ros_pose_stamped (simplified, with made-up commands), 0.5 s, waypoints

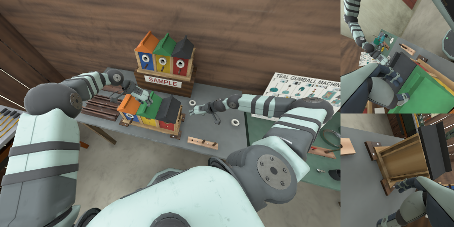R 427 -335 864, 25 -18 -95, 46 89 -5, 72, tips 12 -3 105, 20 82 105, 5 82 106, -9 34 55. L 523 -30 1010, 14 -10 -98, 58 81 0, 24, tips 12 -21 104, 20 -57 105, 6 -58 105, -9 -34 55. Base. Camera 116 -26 1518, 50 -19 -85, -35 -94 0
right_pose: {position: {x: 0.4273, y: -0.3354, z: 0.8639}, orientation: {x: 0.230, y: 0.961, z: -0.058, w: 0.142}}
right_gripper: {position: 0.0719}
right_thumb: {thumb_x: 0.0124, thumb_y: -0.0028, thumb_z: 0.1047}
right_index: {index_x: 0.0201, index_y: 0.0816, index_z: 0.1055}
right_middle: {middle_x: 0.0052, middle_y: 0.0817, middle_z: 0.1055}
right_ring: {ring_x: -0.0088, ring_y: 0.0339, ring_z: 0.0555}
left_pose: {position: {x: 0.5234, y: -0.0302, z: 1.0100}, orientation: {x: 0.303, y: 0.949, z: -0.028, w: 0.085}}
left_gripper: {position: 0.0238}
left_thumb: {thumb_x: 0.0122, thumb_y: -0.0212, thumb_z: 0.1043}
left_index: {index_x: 0.0197, index_y: -0.0573, index_z: 0.1053}
left_middle: {middle_x: 0.0056, middle_y: -0.0579, middle_z: 0.1051}
left_ring: {ring_x: -0.0085, ring_y: -0.0342, ring_z: 0.0551}
base: {forward: 0.0000, left: 0.0000, turn_left: 0.000}

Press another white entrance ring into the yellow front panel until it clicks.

right_pose: {position: {x: 0.5798, y: -0.3936, z: 0.8153}, orientation: {x: 0.423, y: 0.906, z: -0.001, w: 0.006}}
right_thumb: {thumb_x: 0.0125, thumb_y: -0.0027, thumb_z: 0.1047}
right_index: {index_x: 0.0202, index_y: 0.0818, index_z: 0.1054}
right_middle: {middle_x: 0.0052, middle_y: 0.0819, middle_z: 0.1055}
right_ring: {ring_x: -0.0088, ring_y: 0.0340, ring_z: 0.0555}
left_pose: {position: {x: 0.5238, y: -0.0302, z: 1.0099}, orientation: {x: 0.303, y: 0.949, z: -0.028, w: 0.085}}
left_gripper: {position: 0.0240}
left_thumb: {thumb_x: 0.0123, thumb_y: -0.0216, thumb_z: 0.1045}
left_index: {index_x: 0.0197, index_y: -0.0572, index_z: 0.1049}
left_middle: {middle_x: 0.0056, middle_y: -0.0575, middle_z: 0.1051}
left_ring: {ring_x: -0.0085, ring_y: -0.0342, ring_z: 0.0547}
base: {forward: 0.0001, left: 0.0002, turn_left: 0.000}
